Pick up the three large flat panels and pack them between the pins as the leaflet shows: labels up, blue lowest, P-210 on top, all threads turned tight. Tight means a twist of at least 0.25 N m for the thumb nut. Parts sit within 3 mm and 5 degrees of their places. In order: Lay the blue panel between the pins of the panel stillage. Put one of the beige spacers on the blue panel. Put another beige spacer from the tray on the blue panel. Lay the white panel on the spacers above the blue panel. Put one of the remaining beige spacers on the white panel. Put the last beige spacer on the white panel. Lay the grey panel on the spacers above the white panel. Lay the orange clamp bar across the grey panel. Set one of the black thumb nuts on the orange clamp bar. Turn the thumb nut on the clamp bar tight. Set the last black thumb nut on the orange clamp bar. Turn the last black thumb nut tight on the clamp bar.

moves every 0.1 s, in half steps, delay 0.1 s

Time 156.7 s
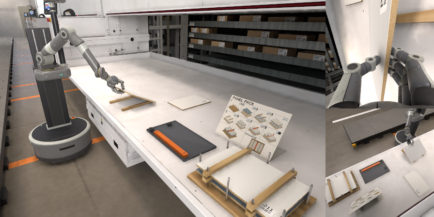C523 R401654734555570546446572456007t500491673i530522677m500522677r470522677e304526712

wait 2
Rt500513494
Rm500491497
Rr500491497
Ri500491497
hold
R503488503
R516464515497500505500
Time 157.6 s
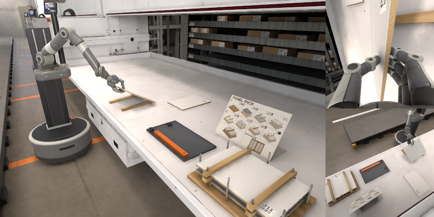C523 R401653735555569546446572456007t500491673i530522677m500522677r470522677e304526713

R530440526493500508500
R538432535492500510500
R541436538490500512500
R548436541489500515500
R553436546487500515500
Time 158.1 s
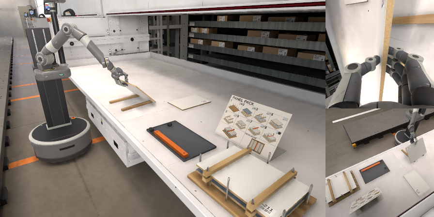C523 R410638743549577541440564451007t500491674i530521676m500521676r470521676e304520727

R558442549483500518500
R559448549483500518500
R561454548483500518500
R557462545483500518500
R547468539487500515500
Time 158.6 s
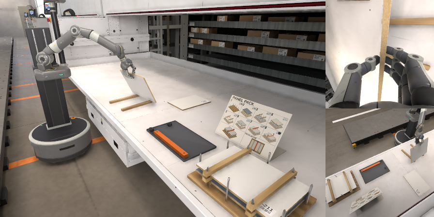C523 R426625755534589529431545443007t500490674i530521676m500521676r470521676e310526749

R540472532488500511500
R534468525490500508500
R518448517493500506500
R500424502498500502500t500516492m500492498r500492498
R491406494500500500500
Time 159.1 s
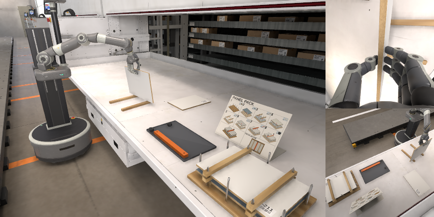C523 R434617762524595520427531440008t500490675i530520676m500521676r470521676e319543755

R488406490500502500500
R487404488500506500500
R486398484502508498500
R484392485502508498500
R484402485500508500500
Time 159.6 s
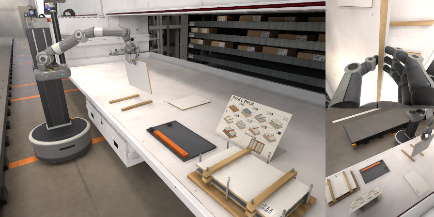C523 R431592759525595518424531443008t500490675i530521677m500521677r470521677e316536753

R490438490
hold
hold
hold
hold
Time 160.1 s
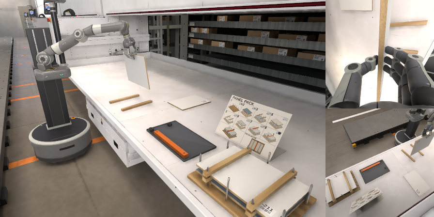C523 R430583758525595517422530445008t500490675i530521677m500521677r470521677e315535751

B502500500
B505500500
B509500500
B512500500
B516500500
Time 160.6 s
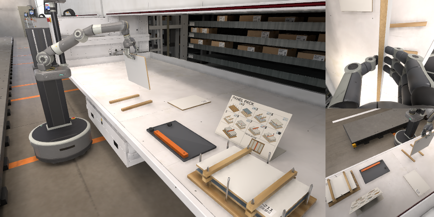C523 R431582755525595518422530445008t500490675i530521677m500521677r470521677e317535749

B520500500
B523500501
B526500501
B530500500
B533500500
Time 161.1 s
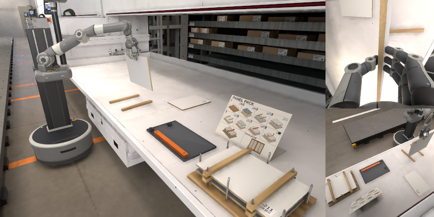C523 R438582745525595517422530445008t500490675i530521677m500521677r470521677e323535740

B536500500
B540500500
B543500500
B546500500
B548500500
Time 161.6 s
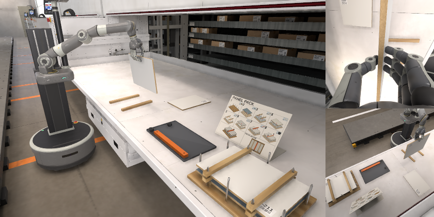C523 R450582727525595518422530445008t500490675i530521677m500521677r470521677e334535722

B551500500
B554500499
B556500499
B558500500
B561500500
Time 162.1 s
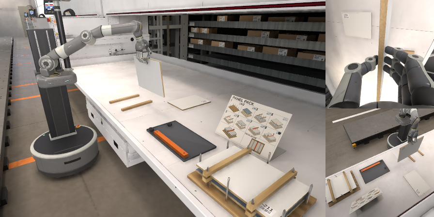C523 R465582702525595518422530445008t500490675i530521677m500521677r470521677e349535698

B563500500
Rt500517491m500491497r500491497 B565500500
B567500500
B568500500
B570500499
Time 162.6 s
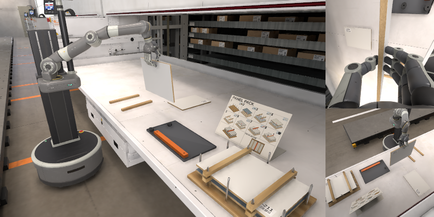C523 R485582672525595517422530445008t500490675i530521677m500521677r470521677e368535668

B571500499
B572500500
B573500500
B574500500
B575500500
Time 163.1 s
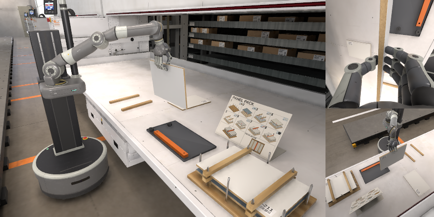C523 R506582638525595517422530445008t500490675i530521677m500521677r470521677e389535635

B575500500
B575500500
B575500499
B576500499
B575500500
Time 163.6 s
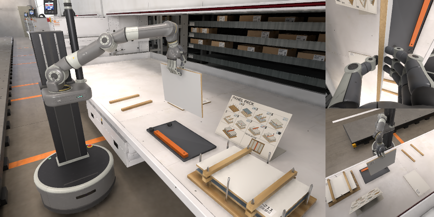C523 R528582603525595517422530445008t500490675i530521677m500521677r470521677e412535600

B575500500
B574500500
B573500500
B573500500
B572500499
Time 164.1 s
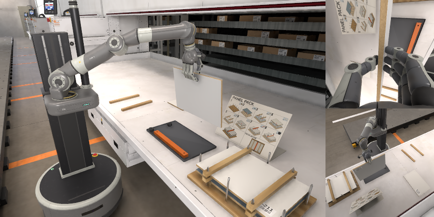C523 R550582568525595517422530445008t500490675i530521677m500521677r470521677e434535565

B570500499
B568500500
B567500500
B565500500
B563500500
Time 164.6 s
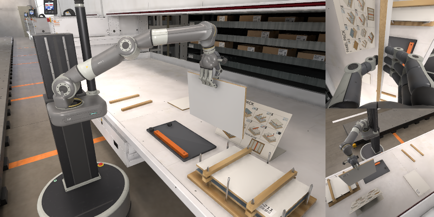C523 R571582535525595517422530446008t500490675i530521677m500521677r470521677e454535533

B561500500
B559500500
B557500500
B554500499
B551500499
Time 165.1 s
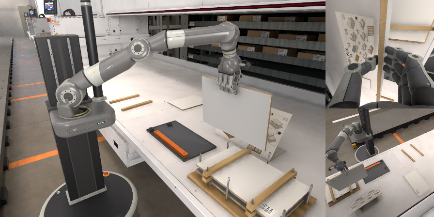C523 R588582508525595517422530446008t500490675i530521677m500521677r470521677e472535504

B549500500
B546500500
B543500500
B540500500
B537500500
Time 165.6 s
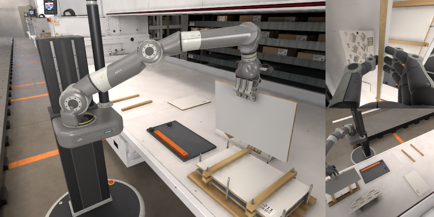C523 R602582486525595517422530446008t500490675i530521677m500521677r470521677e486535482

B534500500
B531500500
B527500500
B523500500
B520500500
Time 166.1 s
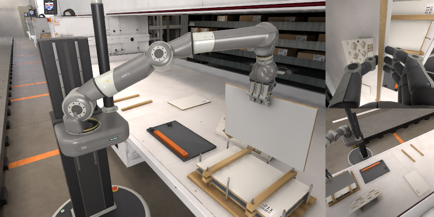C523 R611583471525595517422530446008t500490675i530521677m500521677r470521677e496535466

Rt500518491i500492499m500491498 B517500500
B513500500
B509500500
B506500500
hold
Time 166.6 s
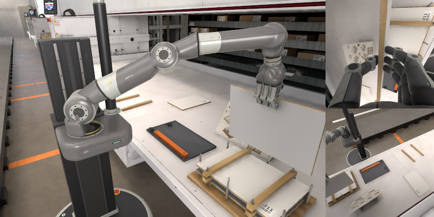C523 R615582465525595517422530446007t500490675i530521678m500521677r470521677e500535459

hold
hold
hold
hold
R511502512
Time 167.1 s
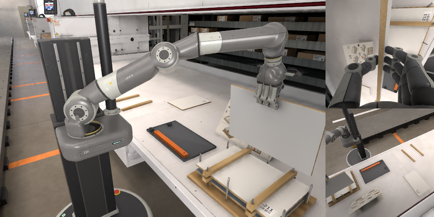C523 R615582465525595517422530446007t500490675i530521678m500521678r470521677e501535459

R523516524500500498500
R525538523
R518544517
R510540510
R508532507t500518490i500491497r500491498
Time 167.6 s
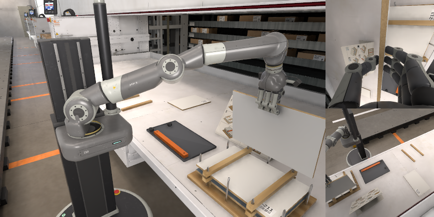C523 R620592470525595517422530446007t500491675i530521678m500521678r470521677e506546458

R505526503
R502516500
R500504500
hold
hold
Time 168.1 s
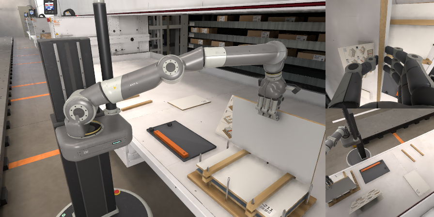C523 R622599470525595517422531446007t500490675i530521678m500521678r470521677e506547460

R500502500500500500500t500514493i500493498m500493498r500493498
Rt500505498i500498499m500498499r500498499
Rt500499500i500501500m500501500r500501500
Rt500498500i500502500m500502500r500502500
Rt500497499i500503500m500503500r500503500
Rt500496499i500504500m500504500r500504500
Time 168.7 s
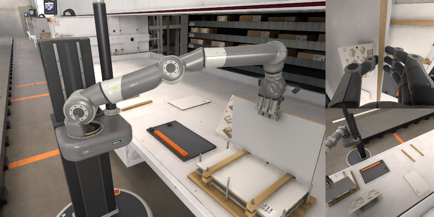C523 R622599470525595517422530445011t500488676i530522678m500523678r470523677e506548459

Rt500481500i500511500m500512500r500512500
hold
hold
Rt500494500i500503500
Ri500502500
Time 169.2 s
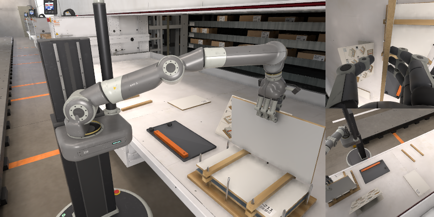C523 R622599470525595517422530446040t500471676i530534678m500534678r470535678e506548460

hold
hold
R487498525i500499500
R474496551r500500501
R465490565502498500500
R469494556
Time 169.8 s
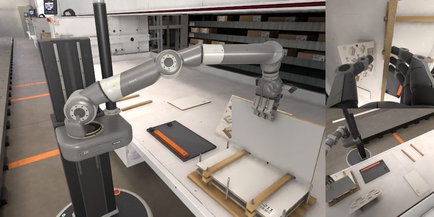C523 R619599476525595517422531446043t500469676i530535678m500536678r470536678e503541465

R480498531r500498500
R490498510500500500500i500499500r500497500
R485500489503500495500r500496500
R471504478506500491500m500498500
R457504470508500488500i500498500m500496500
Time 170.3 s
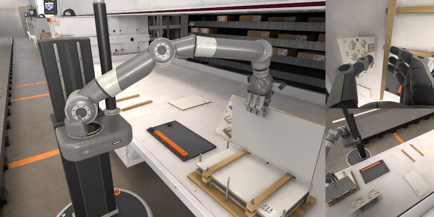C523 R614598482527594519423533446043t500469676i530535678m500536678r470534678e496530470

R452508467509500486500i500496500m500495500r500498499
R447516464513500483500i500495500m500495500r500497499
R442522459513500483500m500495500
R437530456514500481500m500495500r500499500
R437538456514500481500i500498500
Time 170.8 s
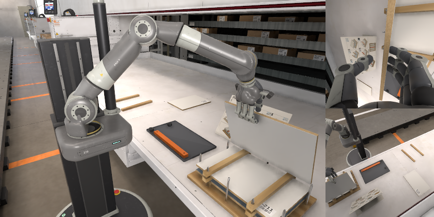C523 R601602473540587528429549450038t500469676i530531678m500531678r470532678e480510464

R437544456514500481500i500498500m500496500r500499500
R439548456513500483500r500497500
R442550457511500485500e484488444
R449554462510498488500i500497499r500498500e496500452
R454560467506498491500m500495499
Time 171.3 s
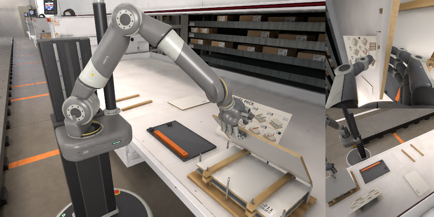C523 R584614462555575538439567457037t500469676i530531679m500530679r470530678e470501447

R456566468505500495500r500498500
R464558475i500497499
R481532486i500497499m500495498
Ri500496499r500497499
R498496500
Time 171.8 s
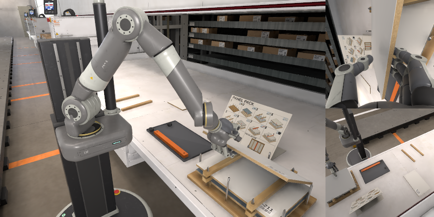C523 R574630454558570541442571460037t500469676i530530678m500529679r470530678e473504438

Rm500495498
R498500498
R495514495
R490528492
R490534490r500498500
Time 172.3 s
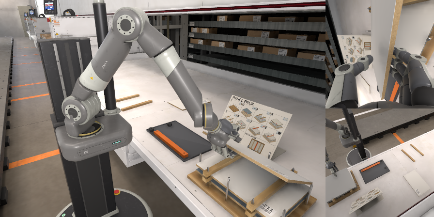C523 R573631454558571541442571459035t500469676i530529678m500528678r470529678e473505438

R492532490i500498500
R490532490
R490532492
R492534491r500497500
R492536493i500499499m500496499
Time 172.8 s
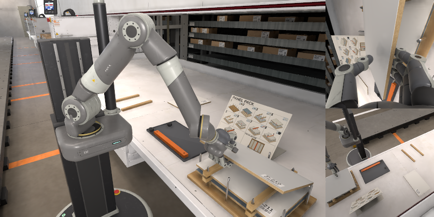C523 R571641452558571541442571459036t500469676i530529678m500528678r470529678e478509435

R495542495
R497546497
R498548498r500498499
R498546500m500496499
R498538500
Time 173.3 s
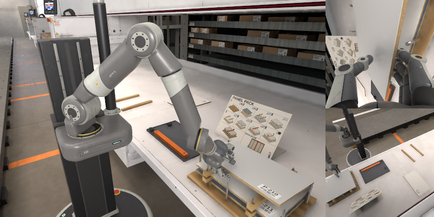C523 R569654450558571541442571459036t500469676i530530678m500529678r470529679e485517432

R498530498r500497499
R495524497i500498500
R493520495r500497499
R495518497
R493514495i500499500
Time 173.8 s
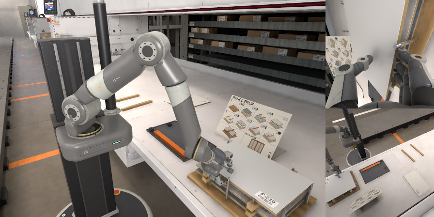C523 R569663450558570541442571459035t500469676i530529678m500528678r470528678e490523430

R481506490
R471500480
R466498477
R469492480m500499500
R473478487r500499500
